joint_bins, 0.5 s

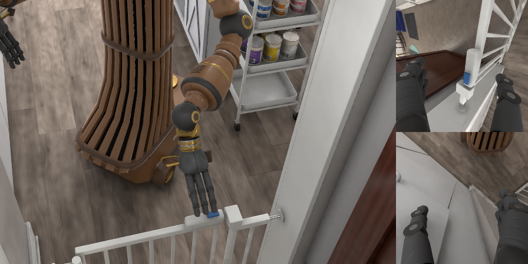R joints -14 0 124 0 -110 -90, 348 -237 837, 0 0 -100, 0 100 0, 126, tips 0 -75 145, 23 74 147, 0 74 147, -23 74 147. L joints -5 43 89 11 -58 55, 515 612 830, 44 45 -78, -55 -55 -63, 126, tips 0 75 145, 23 -74 147, 0 -74 147, -23 -74 147. Torso joints 826. Camera 1265 957 2075, -59 -28 -76, -49 87 5

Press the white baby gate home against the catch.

128 128 128 128 128 128 255 128 128 128 128 128 128 128 128 128 128 128 128 95 167 188 158 93 165 255 128 128 128 128 128 128 128 128 128 128 128 128 128
